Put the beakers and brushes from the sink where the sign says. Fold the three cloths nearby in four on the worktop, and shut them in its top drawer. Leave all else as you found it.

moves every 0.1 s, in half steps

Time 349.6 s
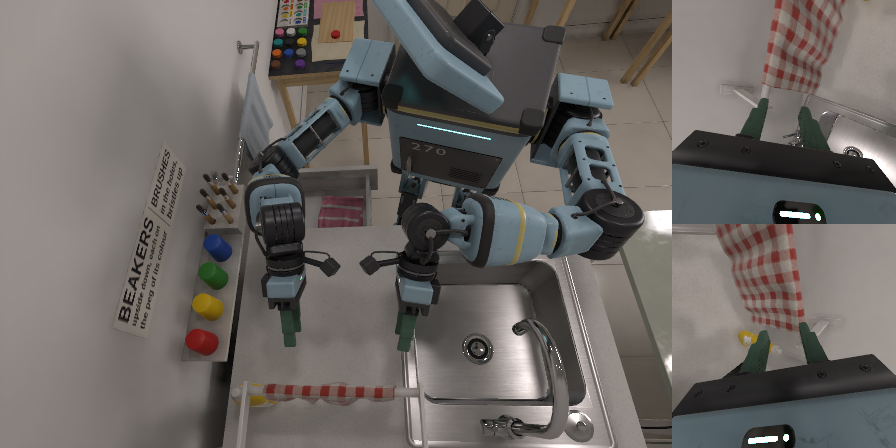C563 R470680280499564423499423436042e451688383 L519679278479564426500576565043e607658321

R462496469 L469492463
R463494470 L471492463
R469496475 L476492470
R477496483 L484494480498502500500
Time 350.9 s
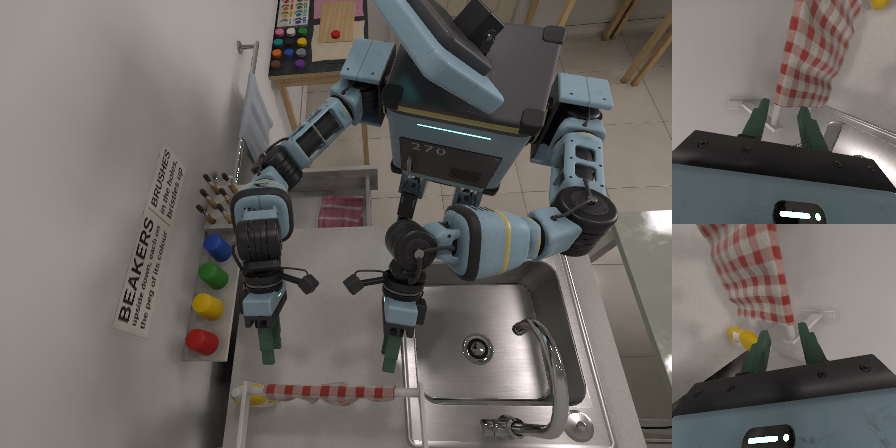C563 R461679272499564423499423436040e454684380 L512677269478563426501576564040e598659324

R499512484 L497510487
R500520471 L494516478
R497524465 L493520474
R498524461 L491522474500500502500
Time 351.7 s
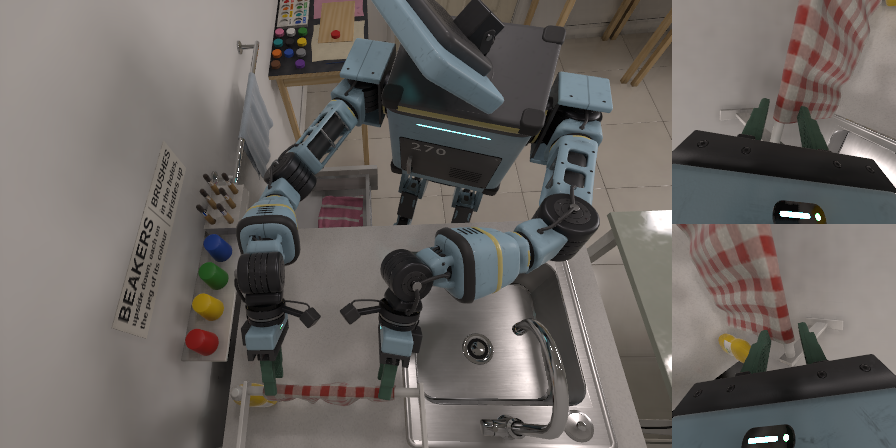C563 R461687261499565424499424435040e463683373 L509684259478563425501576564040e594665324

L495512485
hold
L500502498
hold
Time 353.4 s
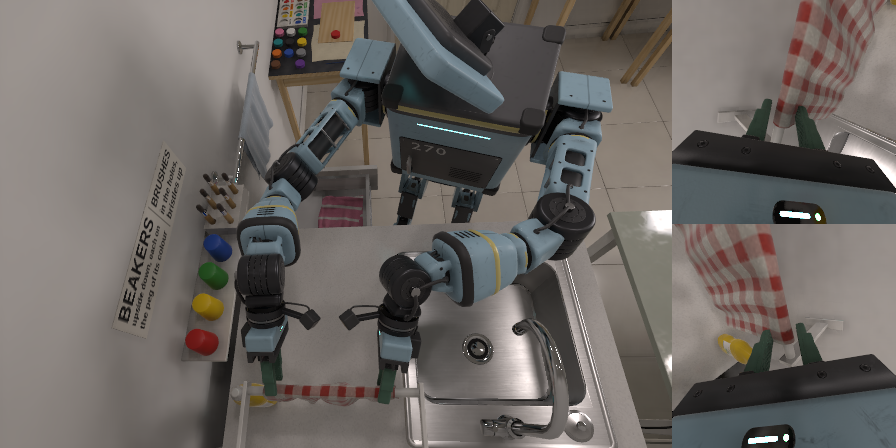C563 R461688260499565424499424435031e463683373 L509686257478563425500577564031e592665324

hold
R500498500500500500497 L500500500500500500497
hold
R500500500500500500497 L500500500500500500497
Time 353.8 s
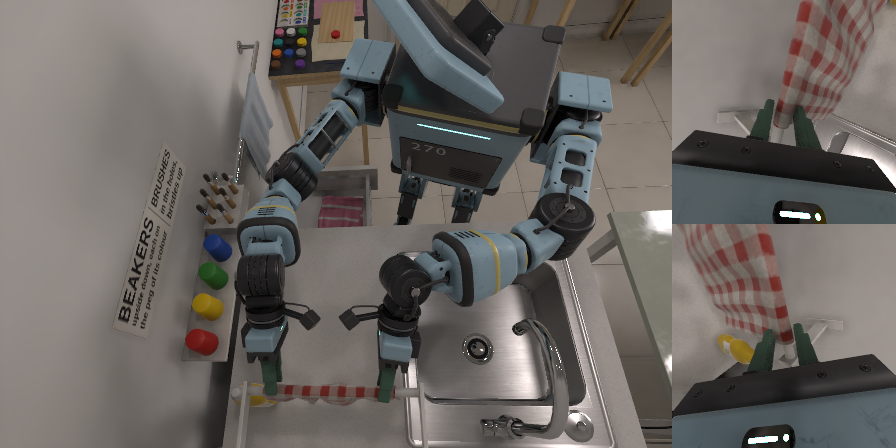C563 R461688260499565424499424435025e464683372 L509686257478563425500577564025e592665324

R500500500
R500500500500500500497 L500500500500500500497
L500500500
R500500500500500500497 L500500500500500500497
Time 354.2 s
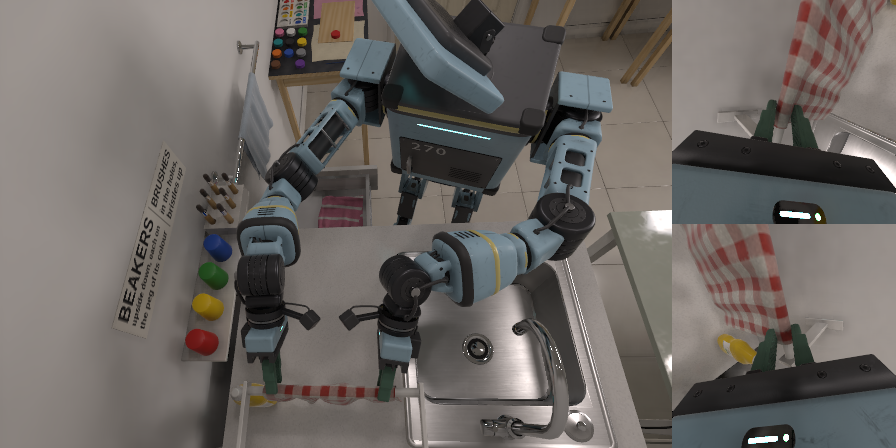C563 R461688260499565424499424435019e464683372 L509686257478563425500577564020e592665324

hold
R500500500500500500497 L500500500500500500497
hold
R500500500500500500497 L500500500500500500497
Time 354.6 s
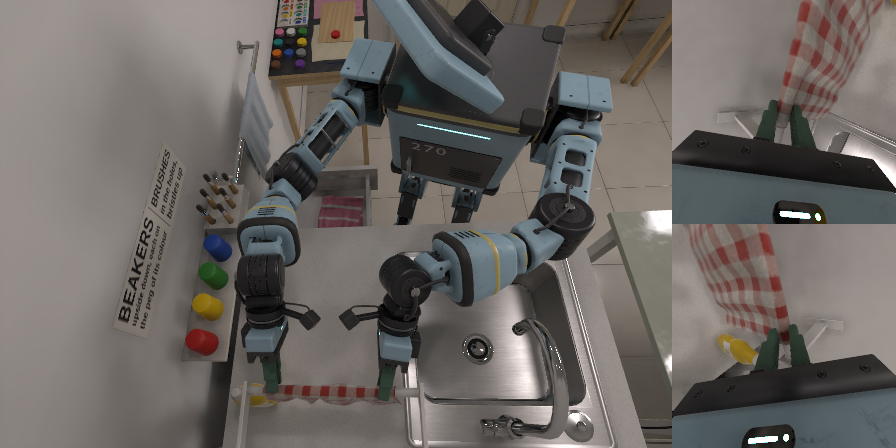C563 R461688260499565424499424435016e464683372 L509686257478563425500577564019e592665324

hold
R500500500500500500497
hold
R500500500500500500497
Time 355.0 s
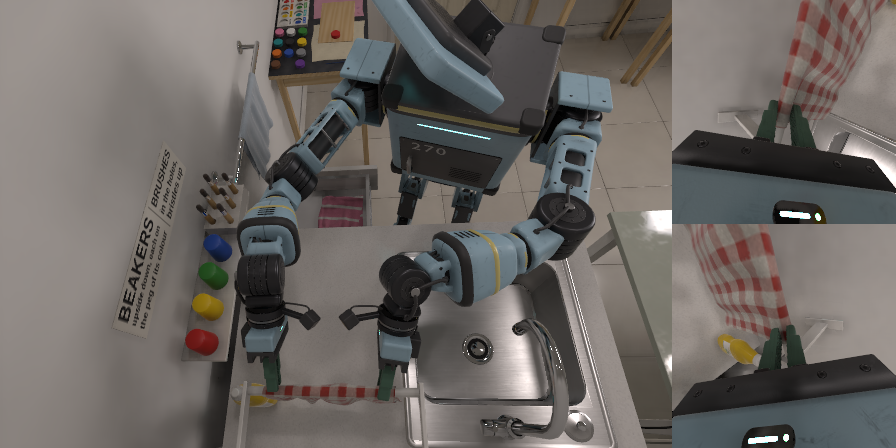C563 R461688260499565424499424435004e464683372 L509686257478563425500577564019e592665324

hold
R500502498500500500497
hold
hold
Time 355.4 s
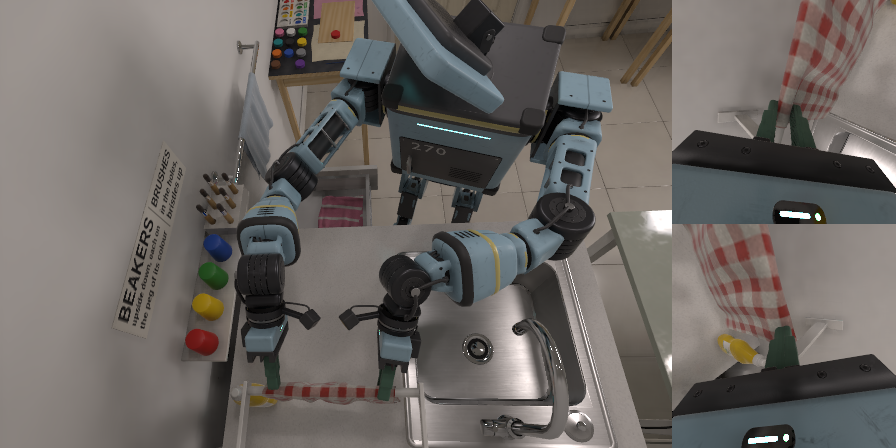C563 R461687260499565424499424435000e464683372 L509686257478563425500577564019e592665324

hold
hold
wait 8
R500500500500500500520
R500500502500500500540
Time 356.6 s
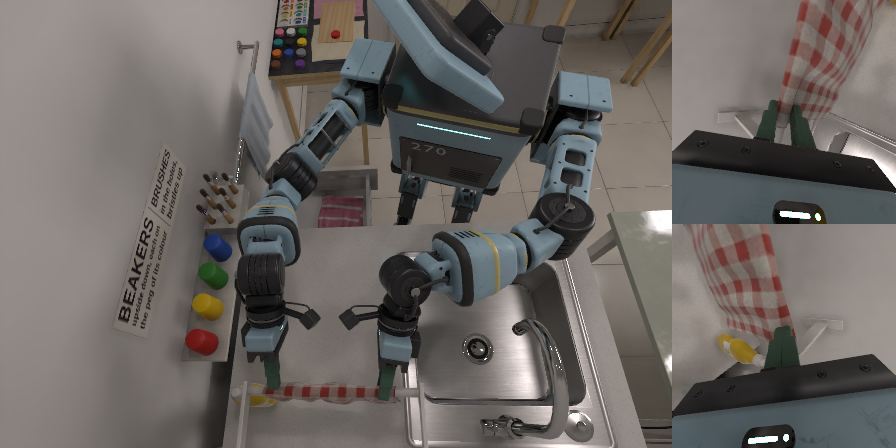C563 R461687260499565424499424436006e463683373 L509686257478563425500577564019e592665324

hold
hold
hold
hold
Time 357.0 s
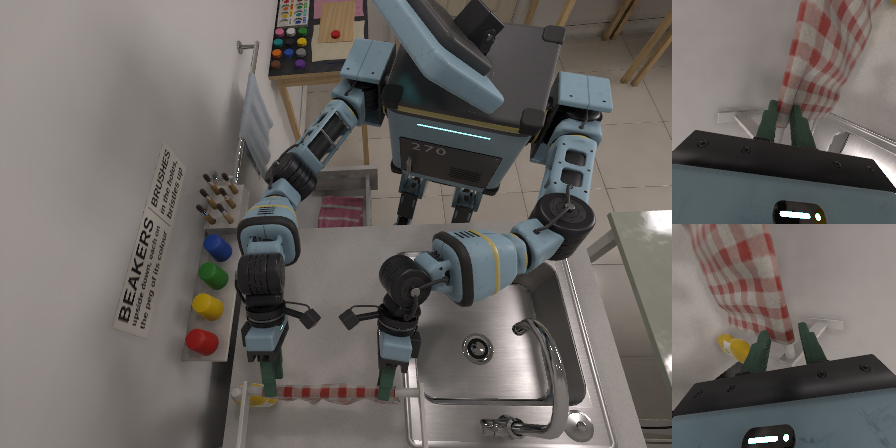C563 R461688260499564424499424436040e463683373 L509686257478563425500577564019e592665324

R501502496
R499504494
R500506492
R500506490
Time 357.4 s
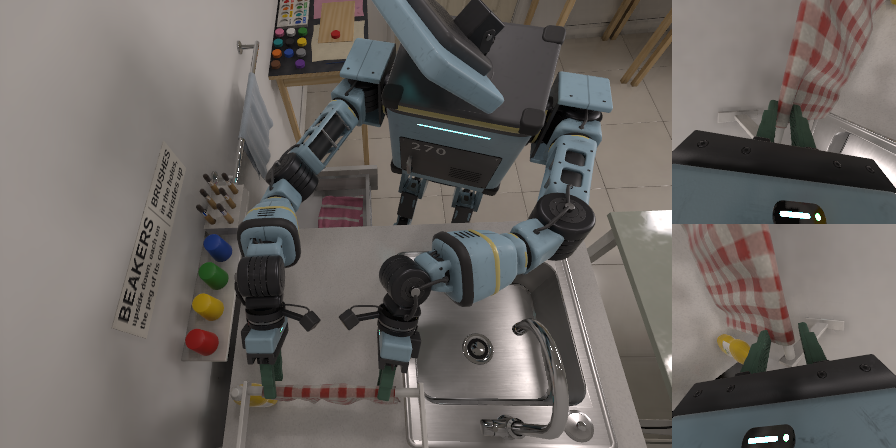C563 R461688259499565424499424435040e464683372 L509686257478563425500577564019e592665324

R500506490
R500506492
hold
hold
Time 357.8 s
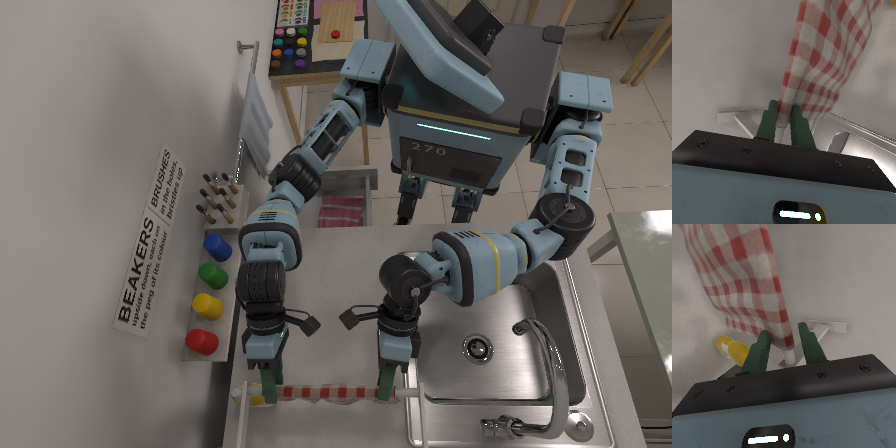C563 R461690257499565424499424435040e466682371 L509686257478563425500577564019e592665324

hold
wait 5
R504500501500500500497
R506500499
R504500499500500500497
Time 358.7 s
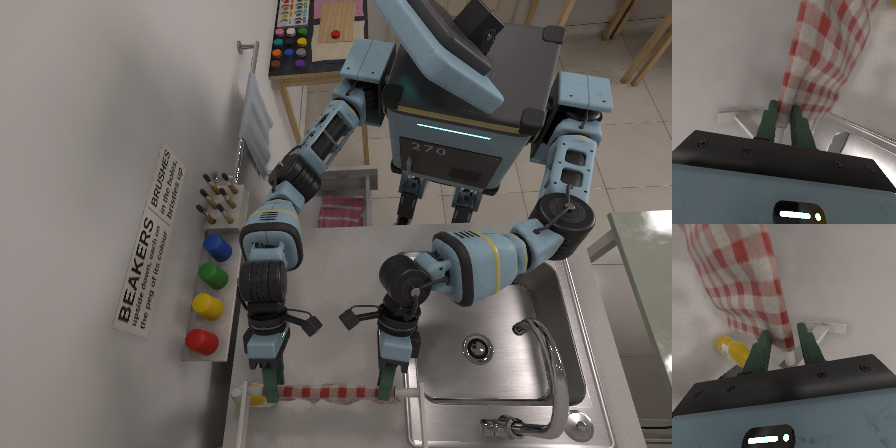C563 R461690257499565424499424435034e466683371 L509686257478563425500577564019e592665324

hold
R500500500500500500497
hold
R500500500500500500497
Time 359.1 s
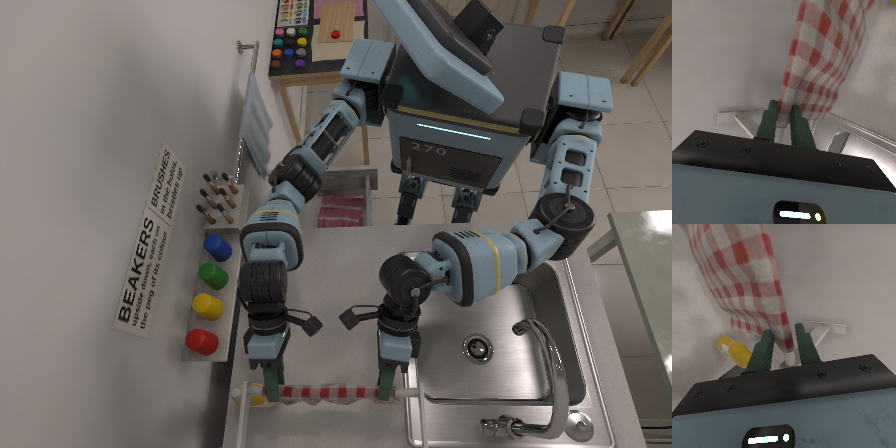C563 R461690257499565424499424435028e466683371 L509686257478563425500577564019e592665324

hold
R500500500500500500497
hold
R500500500500500500497
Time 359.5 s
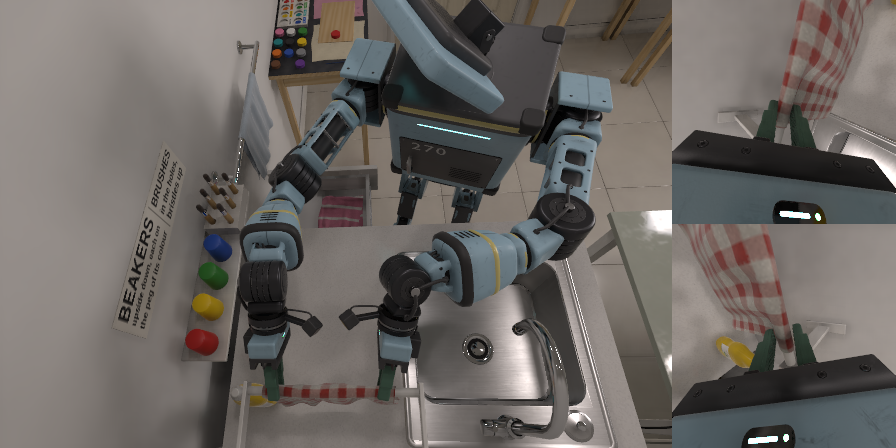C563 R461690257499565424499424435022e466683371 L509686257478563425500577564019e592665324

hold
R500500500500500500497
hold
R500500500498500500497
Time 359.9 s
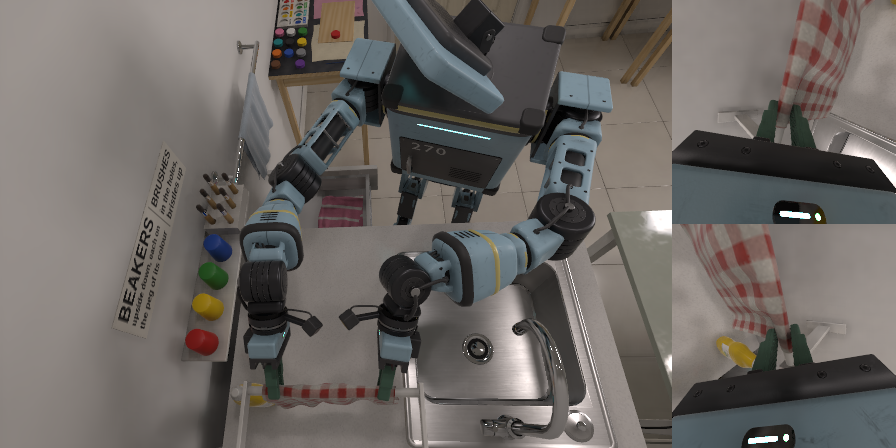C563 R461690258499565424499424435019e466683371 L509686257478563425500577564019e592665324

hold
R500500498500500500497
hold
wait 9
R500498500 L500500502
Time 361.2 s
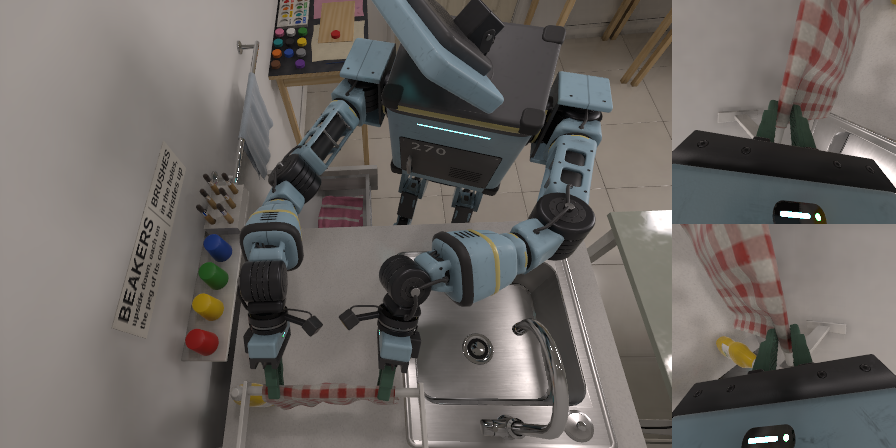C563 R461690258499565424499424435019e466683371 L509686257478563425500577564019e592665324

R500498502 L500498502
R500496502 L499496504
R501494504 L499496506
R501494506 L499494506
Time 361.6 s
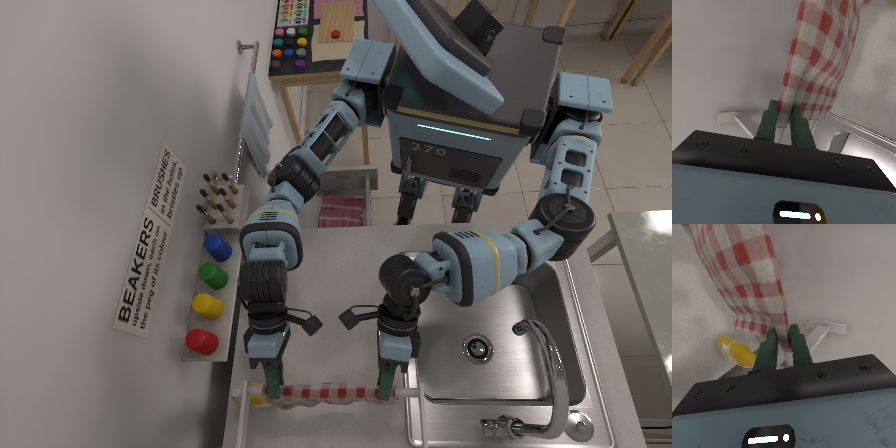C563 R461690258499565424499424435019e465683371 L509686257478563425500577564019e592665324

R501492506 L500492508
hold
R500490508 L500490510
R500490508 L500490510
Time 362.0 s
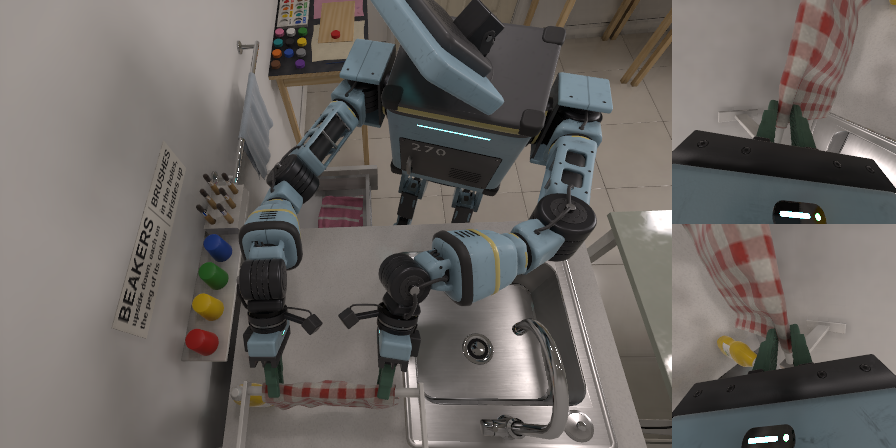C563 R461689258499565424499424435019e465683372 L509685258478563425500576564019e593665324

R500492508498498500497 L500490510
R501494504498498500497 L501494506500500500497
R502504500502500500497 L500502500500500500497
R500504500502500500497 L500502500500500500497
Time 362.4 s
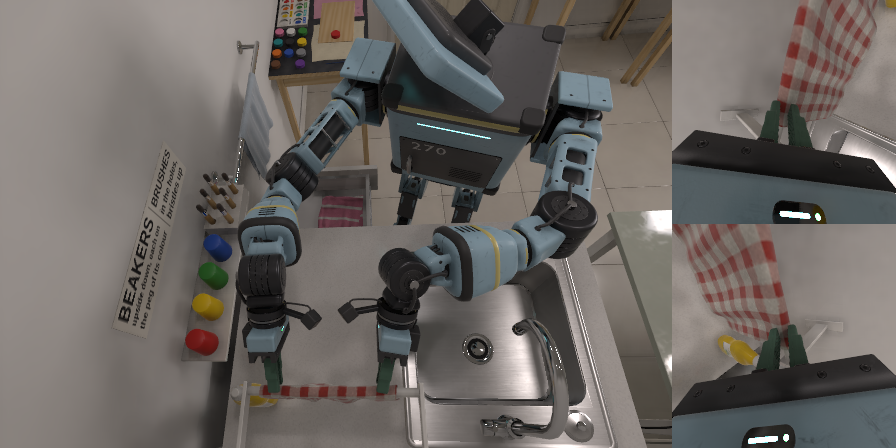C563 R462688260499565424499424435012e464683372 L509684260478563425500577564012e593664324

R499498504500500500497 L502498502500500500497
R501498506 L501496504500500500497
R501498504500500500497 L500496502
R500498502 L500496502500500500497
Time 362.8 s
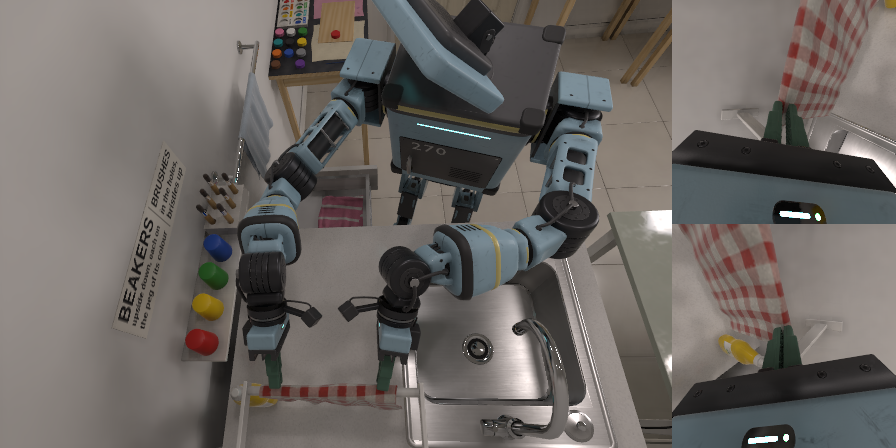C563 R462687261499564424499424436003e463683373 L509683260478563425500577564005e593664324

R500496502500500500497 L499496504
R499496504 L502498502
R499496506 L502498502
R500494508 L501494504
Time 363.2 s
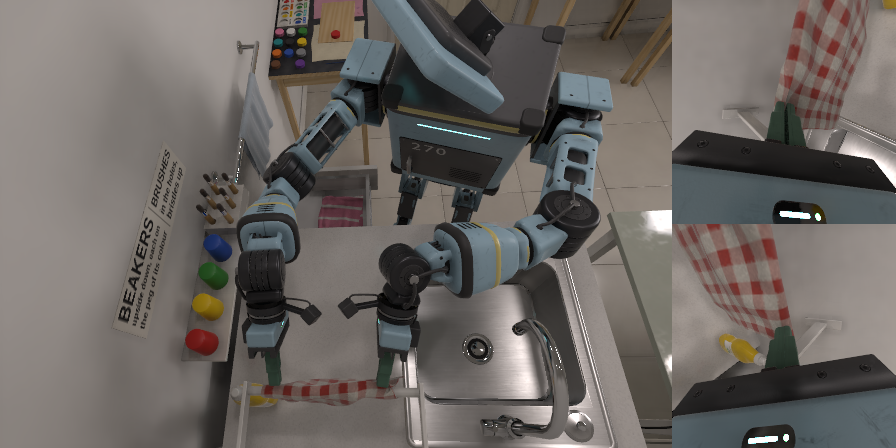C563 R461686262499564423499423436000e462684373 L509682261478563425500577564002e593663324

R500492508 L500492508
R503492507 L500492510
R501494506 L500494508
hold
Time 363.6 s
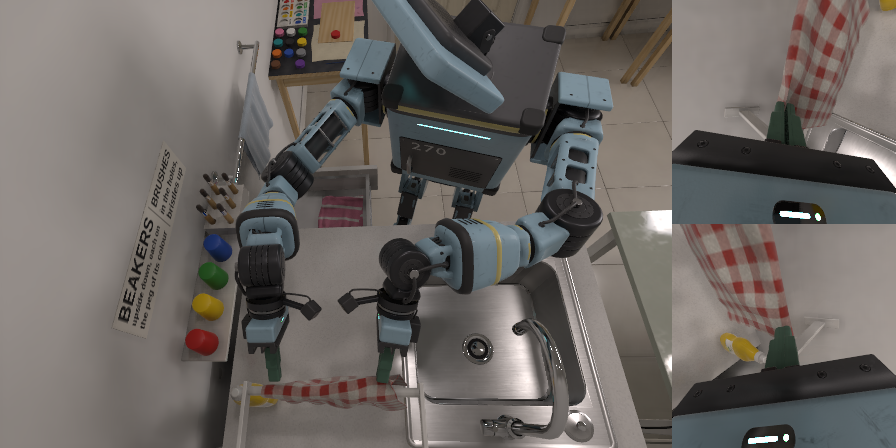C563 R462685263499564423499423436000e461684374 L509681263478563425500577564002e594662324

R500500502
hold
hold
hold
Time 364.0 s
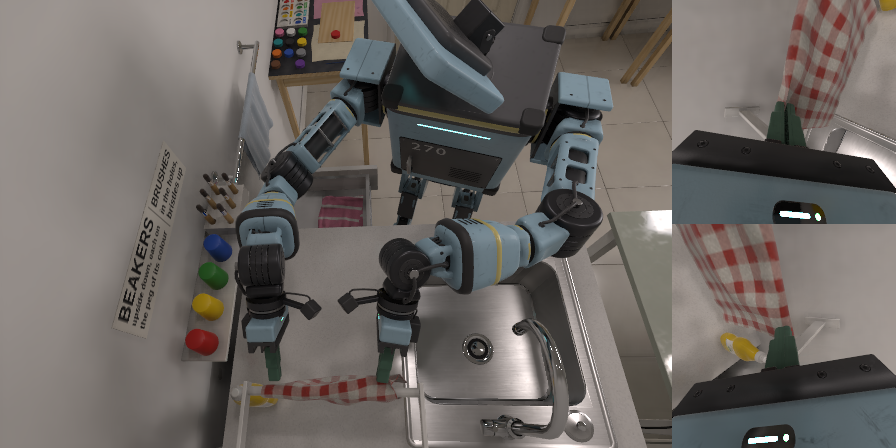C563 R462685263499564423499423436000e461684374 L509681263478563425500577564002e594662324

hold
hold
hold
hold
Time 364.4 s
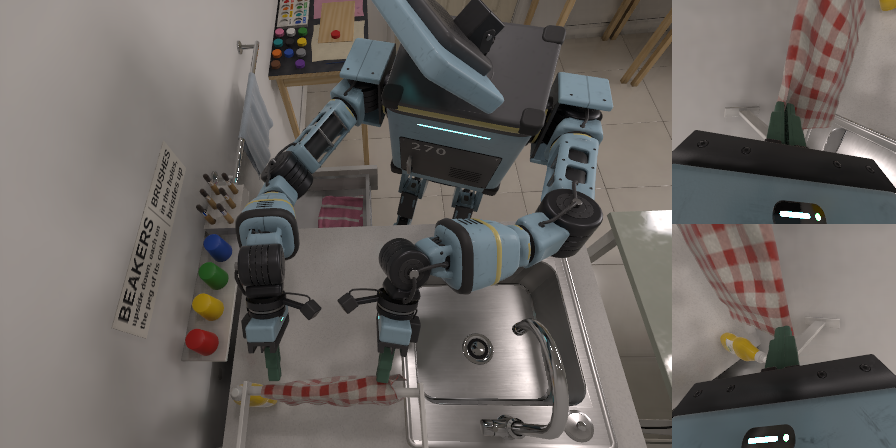C563 R462685263499564423499423436000e461684374 L509681263478563425500577564002e594662324

hold
hold
hold
hold
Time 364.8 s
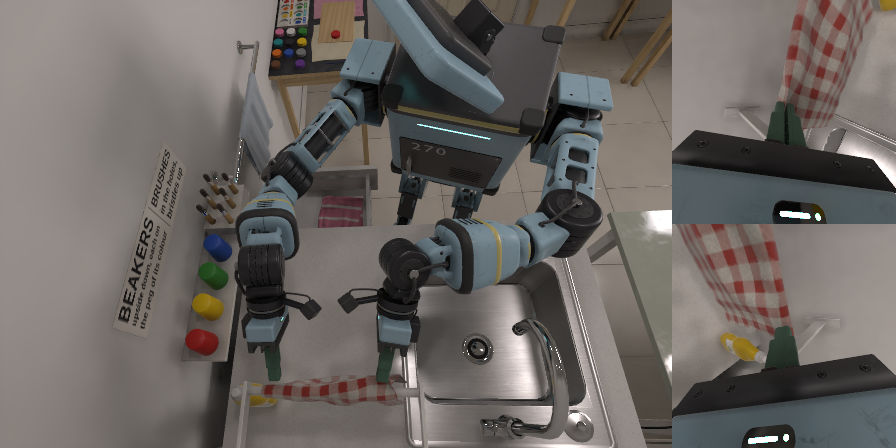C563 R462685263499564423499423436000e461684374 L509681263478563425500577564002e594662324

hold
hold
R503502497500500500525
R506504493500500500540
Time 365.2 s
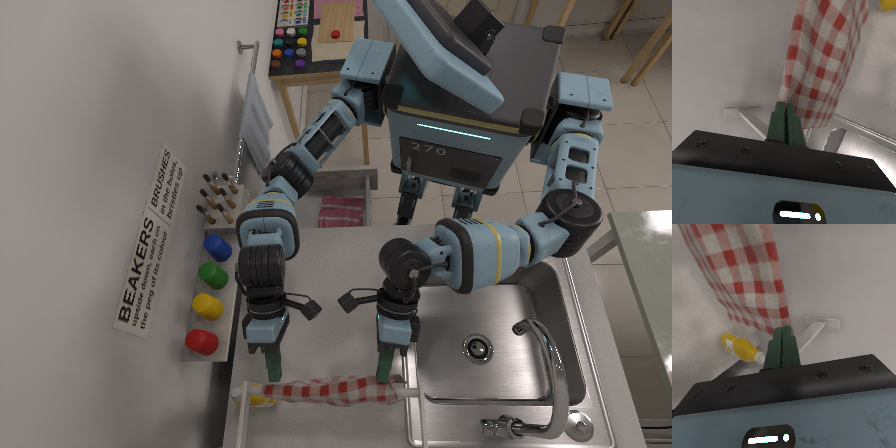C563 R462685263499564423499423436008e461684374 L509681263478563425500577564002e594662324

R506506491
R506508489
R505512487
R501514484
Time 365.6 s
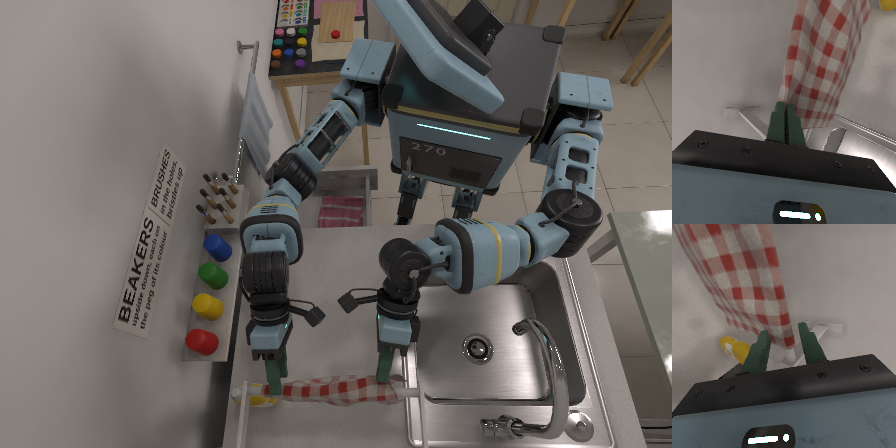C563 R463687260499564424499424436040e463684373 L509681263478563425500577564002e594662324

R497514483
R499514484
R499512484
R499512484
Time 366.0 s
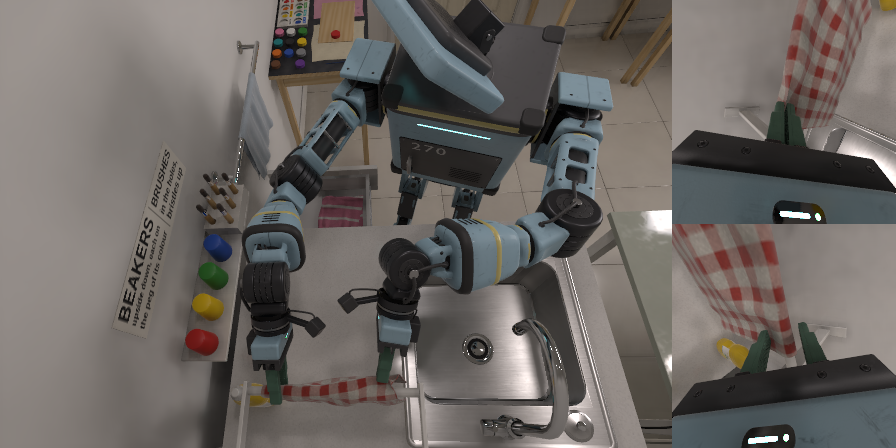C563 R463690257499565424499424435040e466683371 L509681263478563425500577564002e594662324

R500508490
hold
hold
hold
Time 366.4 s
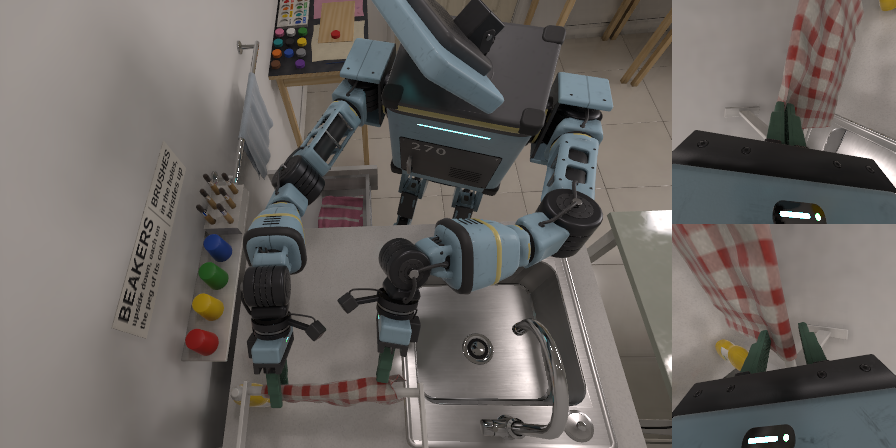C563 R463691256499564424499424436040e468683370 L509681263478563425500577564002e594662324

hold
hold
hold
hold
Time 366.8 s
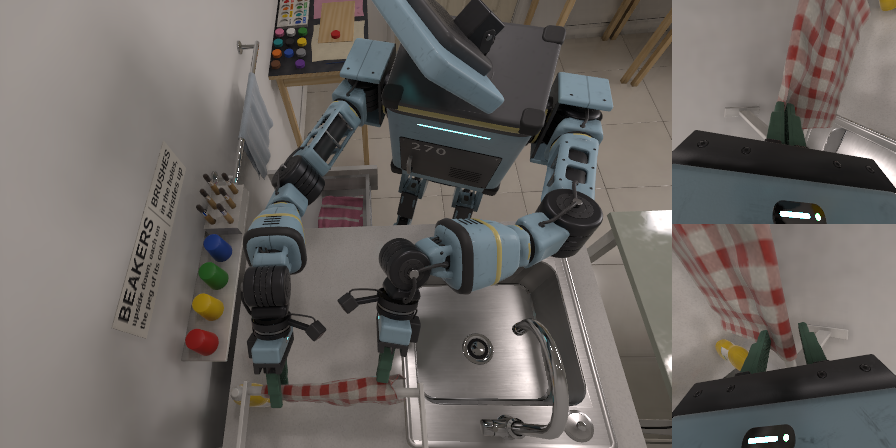C563 R463691256499564424499424436040e468683370 L509681263478563425500577564002e594662324

hold
hold
R500500500500500500497
hold
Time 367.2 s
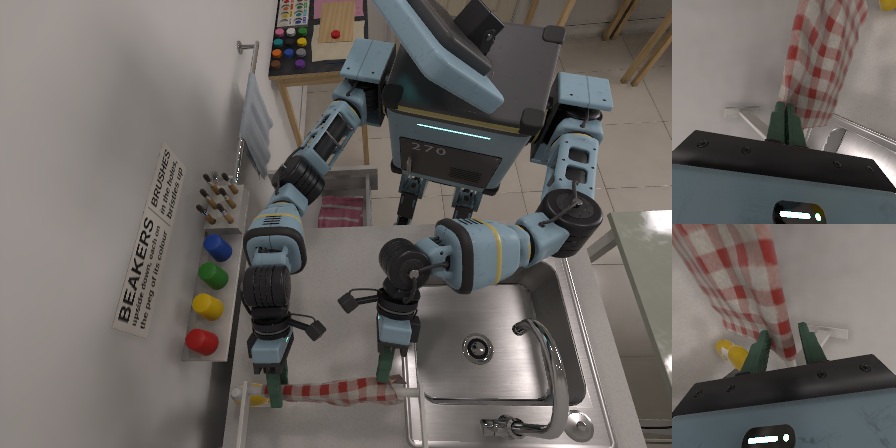C563 R463691256499564424499424436037e468683370 L509681263478563425500577564002e594662324

hold
R500500500500500500497
hold
R500500500500500500497
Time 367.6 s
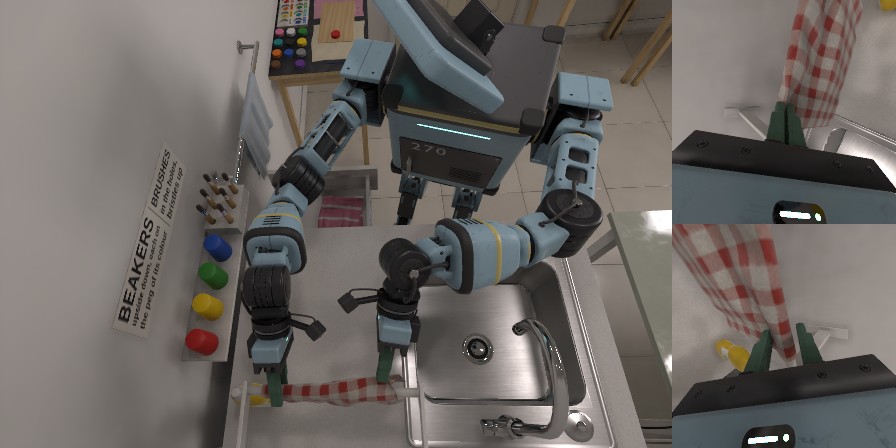C563 R463691256499564424499424436031e468683370 L509681263478563425500577564002e594662324

hold
R500498500500500500497
hold
R500500500500500500497
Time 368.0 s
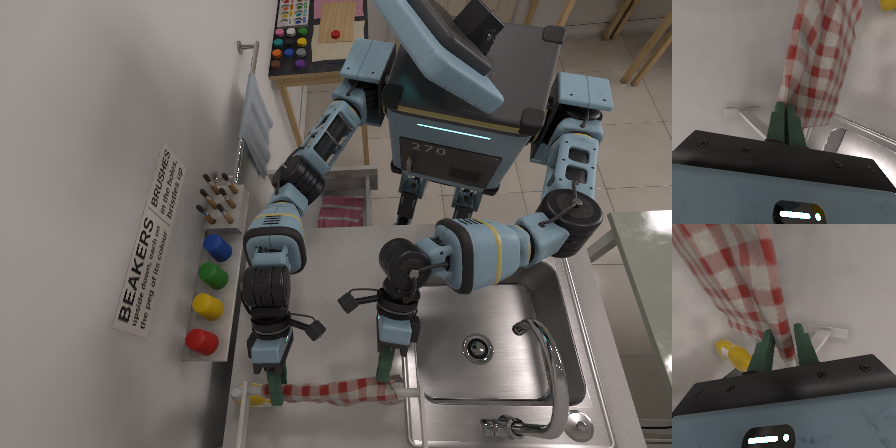C563 R463691256499564424499424436028e468683370 L509681263478563425500577564002e594662324

hold
R500500500500500500497
hold
R500500500500500500497
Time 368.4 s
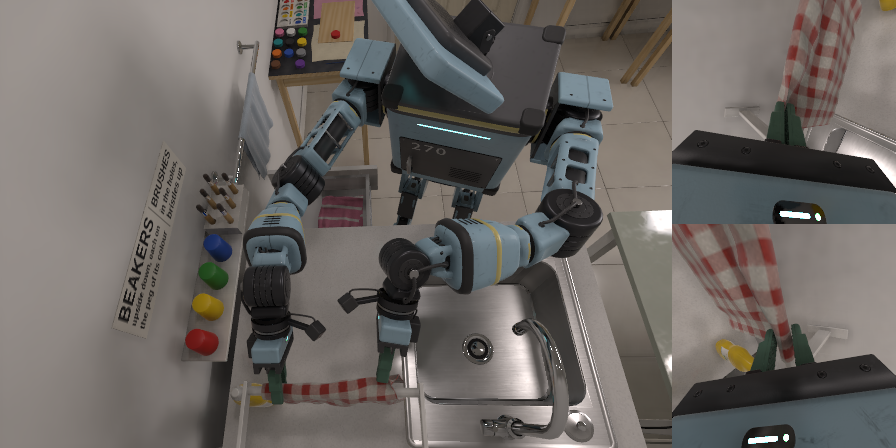C563 R463691256499565424499424435020e468683370 L509681263478563425500577564002e594662324

hold
R500498498500500500497
hold
R500498498498500500497
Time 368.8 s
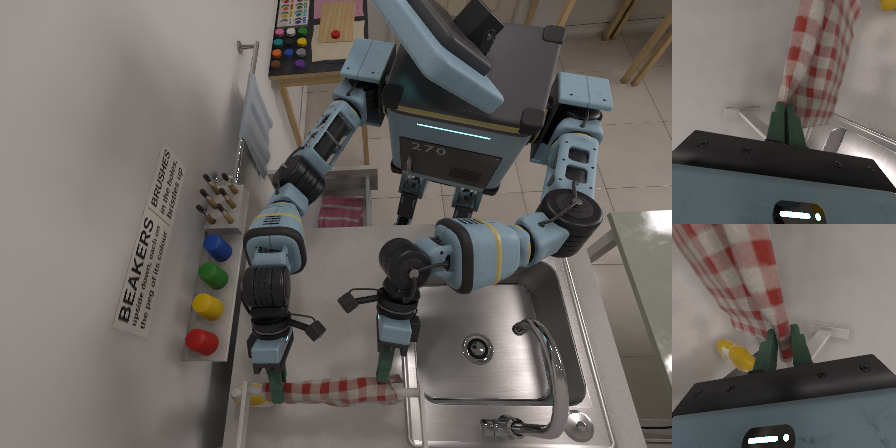C563 R463691256499565424499424435019e468683370 L509681263478563425500577564002e594662324

hold
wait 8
R500498500
R500496500
R500496502
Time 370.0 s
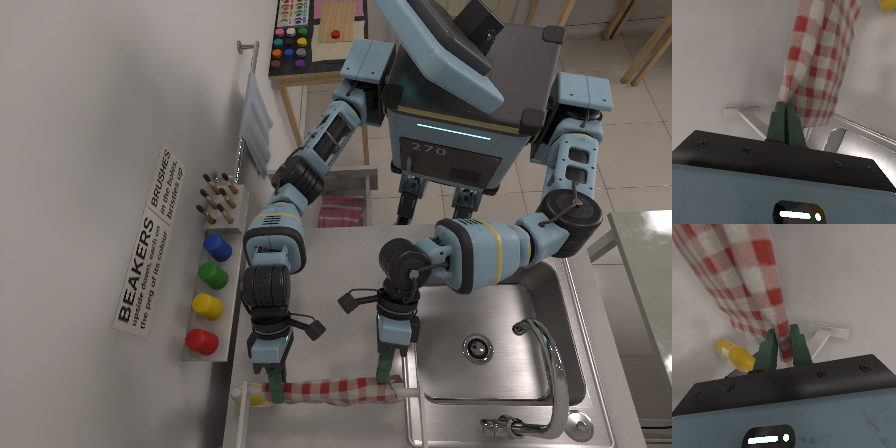C563 R463691256500565424499424435019e468683370 L509681263478563425500577564002e594662324

R501494504
hold
R501492506
hold
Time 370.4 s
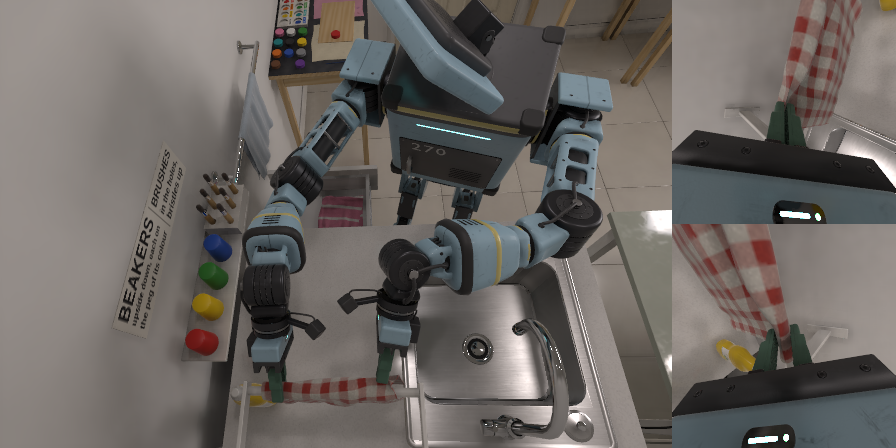C563 R463691256500564424499424436019e467683370 L509681263478563425500577564002e594662324

R501492506
R501492506
R500490508
hold
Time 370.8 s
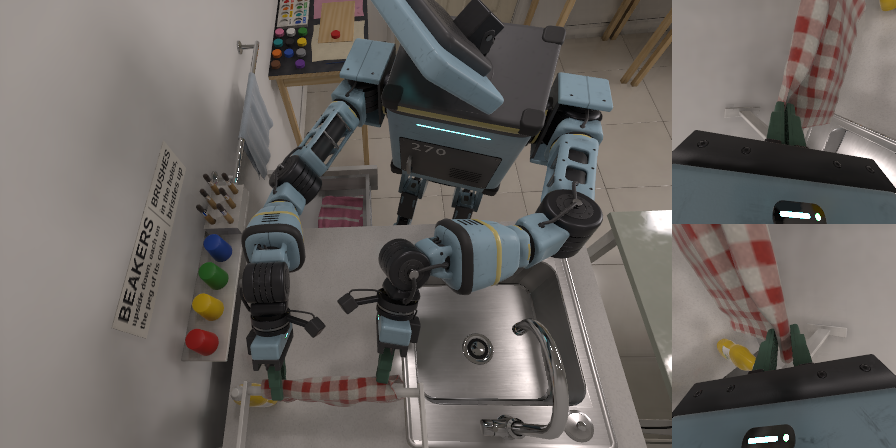C563 R463690257500564424499424436019e466684371 L509681263478563425500577564002e594662324

R501492506
R501492506
R501492506
R501492506
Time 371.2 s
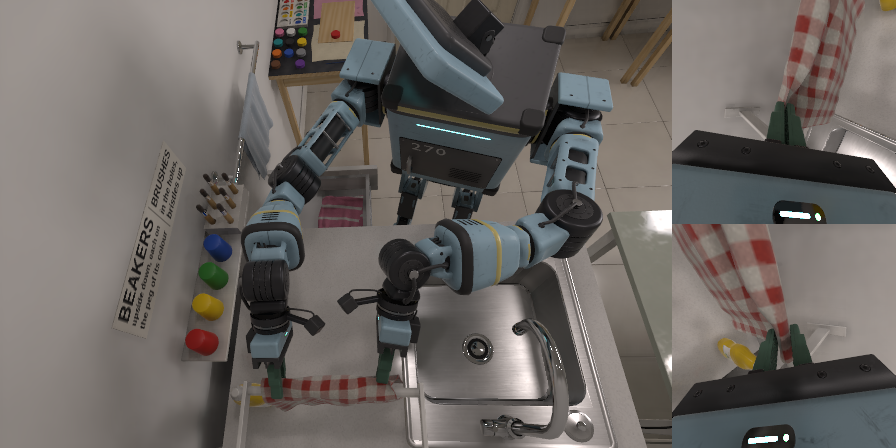C563 R463689258500565424499424435019e465684371 L509681263478563425500577564002e594662324

R501492506
R501492506
R501492506
R501494504500500500497 L500500500
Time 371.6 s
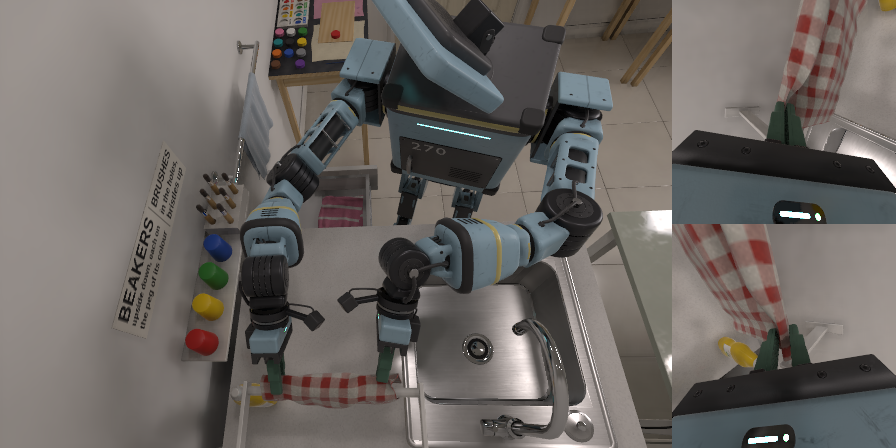C563 R463688259499564423499423436016e464684372 L509681263478563425500577564002e594662324

R502500502500500500497
R500506502502500500497
R500502502500500500497
R502498502500500500497
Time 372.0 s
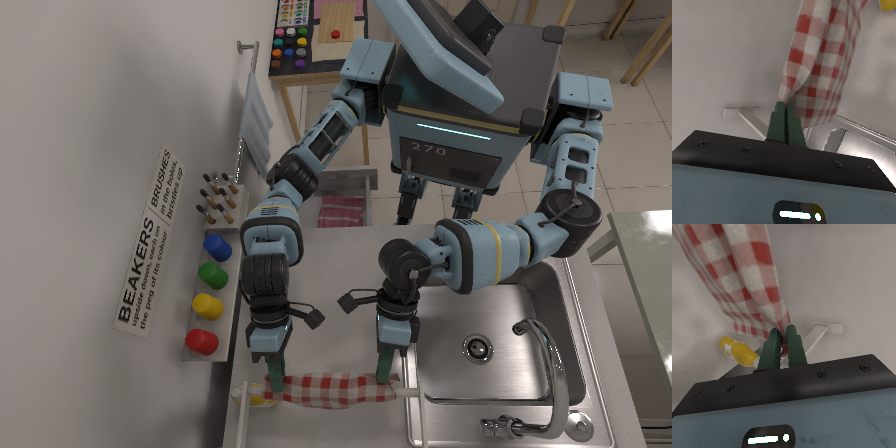C563 R463687260500564423499423436010e464684372 L509681263478563425500577564002e594662324

R500498502
R500496502500500500497
R501496506
R500496508500500500497
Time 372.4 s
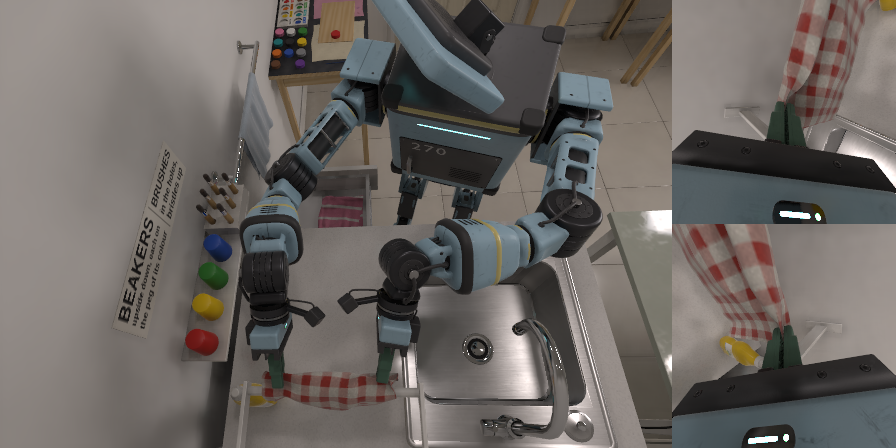C563 R463687261499564424499424436003e463684373 L509681263478563425500577564002e594662324

R500494508
hold
R500498502500500500507
hold
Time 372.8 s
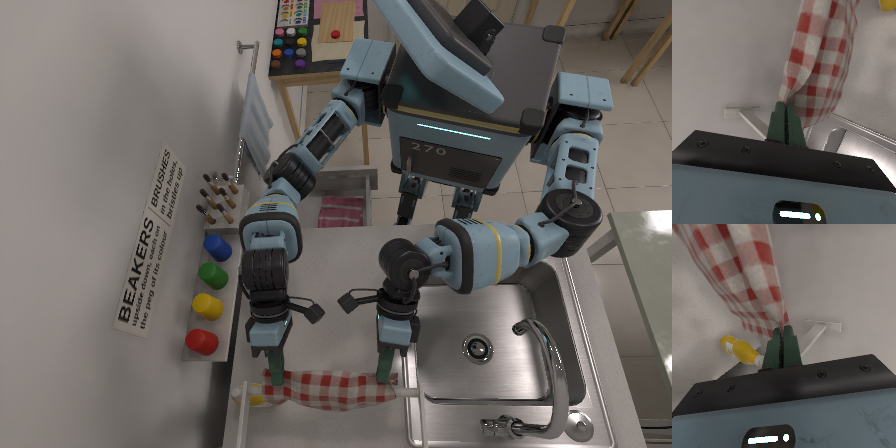C563 R463686262499564423499423436003e462684373 L509681263478563425500577564002e594662324

hold
hold
hold
hold
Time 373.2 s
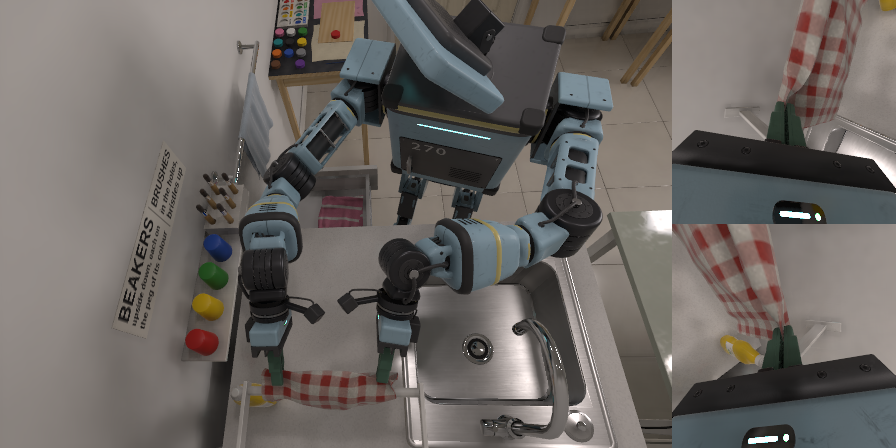C563 R463686262499564423499423436003e462684373 L509681263478563425500577564002e594662324

hold
hold
hold
hold
